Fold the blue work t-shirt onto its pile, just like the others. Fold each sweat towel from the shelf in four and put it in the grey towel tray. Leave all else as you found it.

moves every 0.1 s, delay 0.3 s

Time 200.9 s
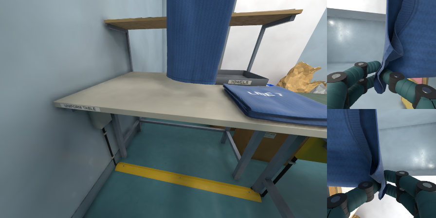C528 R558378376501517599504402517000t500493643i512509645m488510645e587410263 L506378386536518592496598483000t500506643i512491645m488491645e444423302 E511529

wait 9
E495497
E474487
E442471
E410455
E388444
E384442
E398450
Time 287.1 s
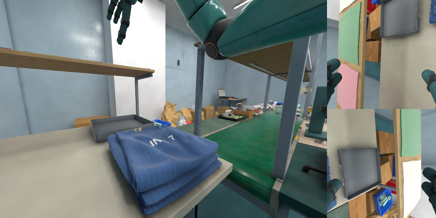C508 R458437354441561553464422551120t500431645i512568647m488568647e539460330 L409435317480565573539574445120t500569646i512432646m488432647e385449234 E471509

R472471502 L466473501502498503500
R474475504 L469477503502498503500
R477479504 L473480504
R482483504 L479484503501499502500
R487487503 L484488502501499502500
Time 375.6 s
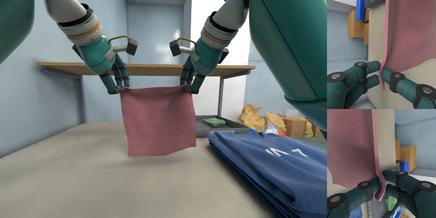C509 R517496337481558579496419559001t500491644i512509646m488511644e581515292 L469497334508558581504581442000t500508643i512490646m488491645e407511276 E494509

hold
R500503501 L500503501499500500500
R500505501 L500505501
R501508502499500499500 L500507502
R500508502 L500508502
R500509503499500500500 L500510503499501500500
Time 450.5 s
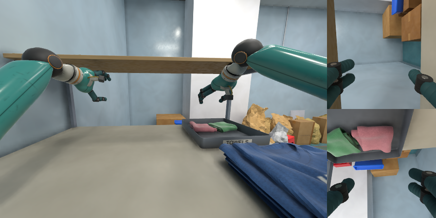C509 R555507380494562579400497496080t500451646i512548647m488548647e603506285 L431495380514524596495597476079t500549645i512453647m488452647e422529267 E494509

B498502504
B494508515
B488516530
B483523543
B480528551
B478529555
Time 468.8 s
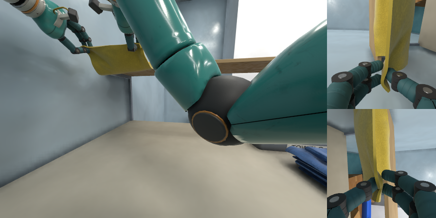C509 R476456346491524597505403524000t500489645i512508646m488505647e522507284 L430457355514524596495597476000t500512647i512495648m488495648e413513274 E494509

R510507492 L511507492
R505504496 L506504496499500500500
R502502499 L502502499
hold
hold
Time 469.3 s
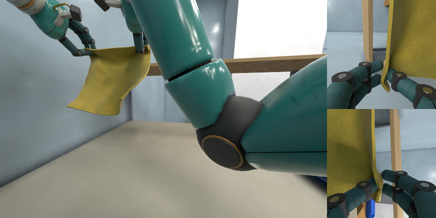C509 R483461339491527596505404527000t500489645i512508646m488505647e524512282 L437462348514527595494596473000t500512647i512495648m488495648e415516272 E494509

hold
hold
hold
hold
hold
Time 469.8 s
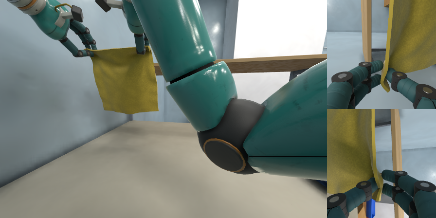C509 R484461339491527596505404527000t500489645i512508646m488505647e524512282 L437462348514528595495596473000t500512647i512495648m488495648e415516272 E494509

hold
hold
hold
hold
hold
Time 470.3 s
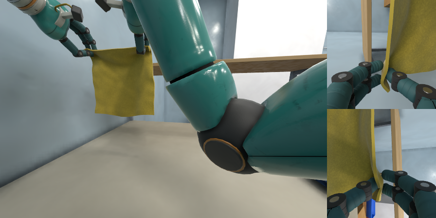C509 R484461339491527596505404527000t500489645i512508646m488505647e524512282 L437462348514528595495596473000t500512647i512495648m488495648e415516272 E494509

hold
hold
hold
hold
hold
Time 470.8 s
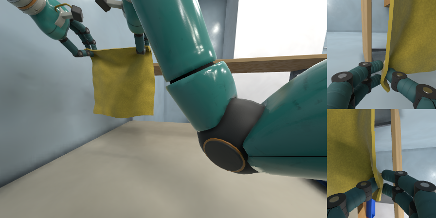C509 R484461339491527596505404527000t500489645i512508646m488505647e524512282 L437462348514528595495596473000t500512647i512495648m488495648e415516272 E494509

hold
hold
hold
hold
hold
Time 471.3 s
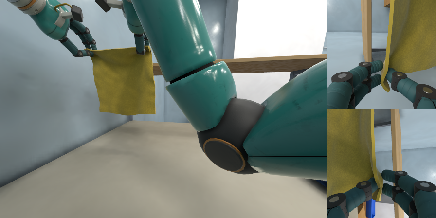C509 R484461339491527596505404527000t500489645i512508646m488505647e524512282 L437462348514528595495596473000t500512647i512495648m488495648e415516272 E494509

hold
hold
hold
hold
hold
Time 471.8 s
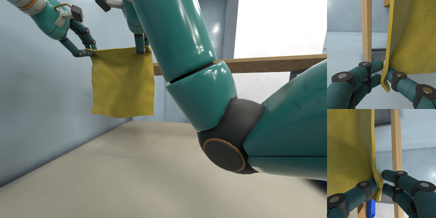C509 R484461339491527596505404527000t500489645i512508646m488505647e524512282 L437462348514528595495596473000t500512647i512495648m488495648e415516272 E494509

hold
hold
B499498498
B494492492
B488484484
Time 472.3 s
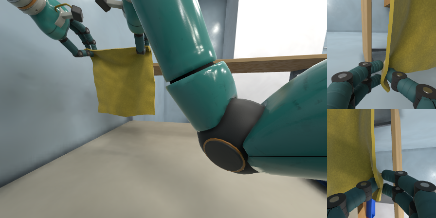C509 R484461339491527596505404527000t500489645i512508646m488505647e524512282 L437462348514528595495596473000t500512647i512495648m488495648e415516272 E494509

B482477477
B478472472
B476470470
B476470469
B478473472
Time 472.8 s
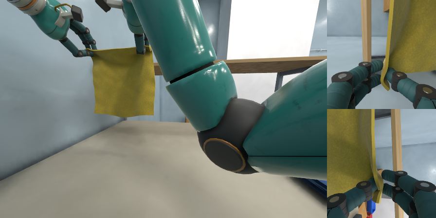C508 R490461339494527596506404527000t500489645i512508646m488505647e532511280 L444462350517528595494596473000t500512647i512495648m488495648e422516274 E494509

B483478478
B488485485
B495493493
hold
hold
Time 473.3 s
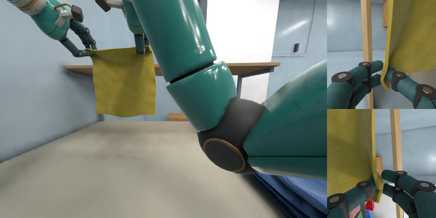C509 R487464341492527596505404527000t500489645i512508646m488505647e527515283 L441464350515527595494596473000t500512647i512495648m488495648e418519275 E494509

hold
hold
hold
hold
hold
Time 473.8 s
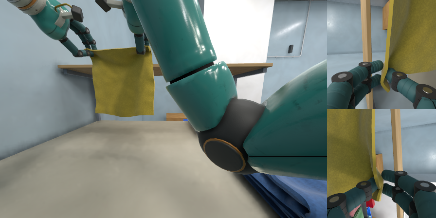C509 R482463342491527596505404527000t500489645i512508646m488505647e523514285 L436464352514528595495596473000t500512647i512495648m488495648e414518276 E494509

hold
hold
Re513492512
R500499500e528483525
Re533476529
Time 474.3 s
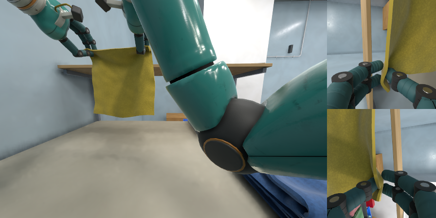C509 R482463342491527596505404527000t500489645i512508646m488505647e522514285 L436464352514528595495596473000t500512647i512495648m488495648e413518276 E494509

Re533472527
Re531469523
R500499500e529466520
R500499500e528464518
Re526462515
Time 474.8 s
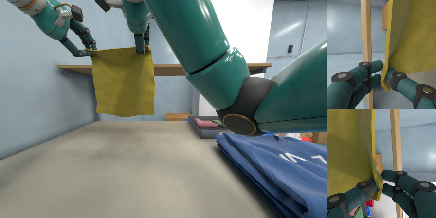C509 R481460339491526596505404527000t500489645i512508646m488505647e538498295 L435461348514527595495596473000t500512647i512495648m488495648e412515272 E494509

Re524461511
Re522459508
R500499499e520457506
R500499500499500501500e516462503
R501499500e509477501
